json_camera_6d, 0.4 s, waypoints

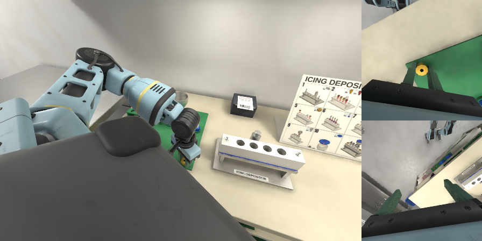R 425 162 -20, 0 73 68, -67 -51 55, 110. L 15 160 576, 0 73 68, -60 -55 59, 28. Base. Head 48 43. Camera 1410, 0 -74 -68
{"right": {"position": [0.425, 0.162, -0.020], "rotation": [-0.747, 0.451, -0.489, -0.665, -0.509, 0.547], "gripper": 0.110}, "left": {"position": [0.015, 0.160, 0.576], "rotation": [-0.802, 0.405, -0.439, -0.597, -0.548, 0.586], "gripper": 0.028}, "base": [0.000, 0.000, 0.000], "head": [0.842, 0.744]}

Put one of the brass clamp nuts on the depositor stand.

{"right": {"position": [0.425, 0.162, -0.020], "rotation": [-0.747, 0.451, -0.489, -0.665, -0.509, 0.546], "gripper": 0.110}, "left": {"position": [0.015, 0.133, 0.552], "rotation": [-0.800, 0.407, -0.440, -0.600, -0.546, 0.584], "gripper": 0.017}, "base": [0.000, 0.000, 0.000], "head": [0.841, 0.745]}
